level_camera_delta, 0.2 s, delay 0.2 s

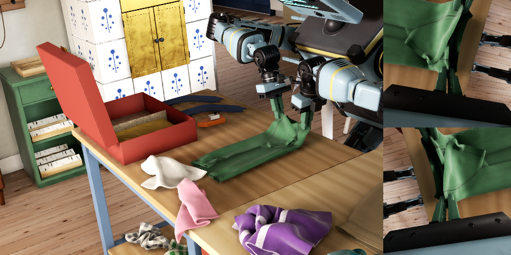R 224 720 1801, 13 97 -20, -86 1 -50, 7. L 294 721 1686, -10 97 21, 86 -2 50, 6. Base. Camera 791, -4 38 93, 99 11 0

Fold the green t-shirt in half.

R474477485506500489501 L475478484507500489502
